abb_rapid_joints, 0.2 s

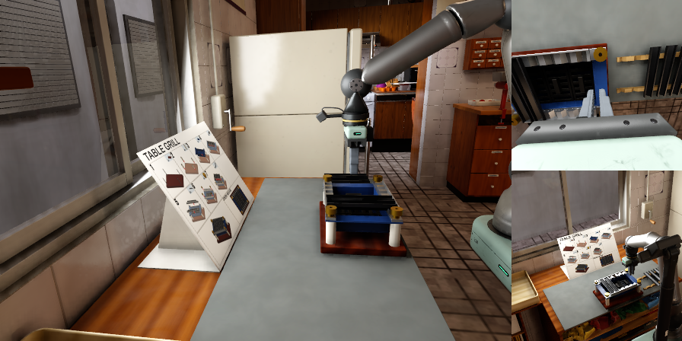R joints 5 9 -1 112 0 59 -6, 463 -41 141, 0 0 -100, 0 -100 0, 9. Torso joints 480. Base. Camera 568 865 410, 17 -94 -29, -98 -17 -5
MoveAbsJ [5.0,9.3,-0.8,111.9,0.4,59.1,-5.9], vmax, fine, tool0;
g_MoveTo 9.4;
Set_torso [479.6];
Set_base [0.0,0.0,0.0];

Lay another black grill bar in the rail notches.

MoveAbsJ [9.3,11.0,-3.2,111.6,0.7,57.6,-12.8], vmax, fine, tool0;
g_MoveTo 9.7;
Set_base [-0.2,0.0,0.0];
